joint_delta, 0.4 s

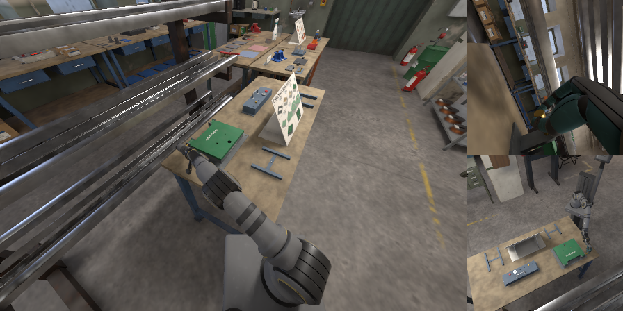R joints -51 68 -24 66 -6 -30 1, 615 441 50, 67 23 -70, 34 75 57, 4, tips 12 27 104, 13 50 105, 6 38 52. Torso joints 588. Base. Head 0 49. Camera 18 160 678, 66 0 -75, 0 -100 0

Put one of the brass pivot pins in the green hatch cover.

R534514510464458508526496t502513496i502488495m500500500 B500500500 E499500
